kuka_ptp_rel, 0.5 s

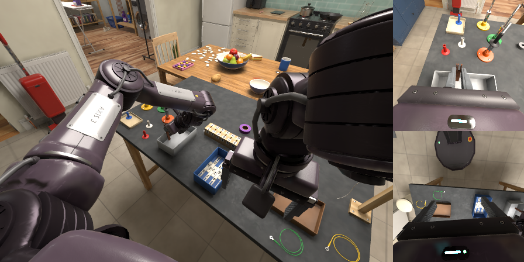R joints 155 12 -110 121 -48 50 -153, 307 18 321, 0 0 -100, 0 100 0, 110. L joints 98 32 -132 71 -83 -22 37, 563 455 88, 9 73 -68, 99 -11 0, 12. Torso joints 719. Camera 126 43 634, 62 36 -70, 50 -87 0

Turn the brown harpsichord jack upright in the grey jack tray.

R: PTP_REL {A1 0.02, A2 0.03, A3 0.04, A4 0.05, A5 0.00, A6 0.00, A7 0.04}
L: PTP_REL {A1 0.19, A2 0.40, A3 0.12, A4 0.43, A5 0.22, A6 -0.09, A7 0.08}
L: GRIP(26.8)
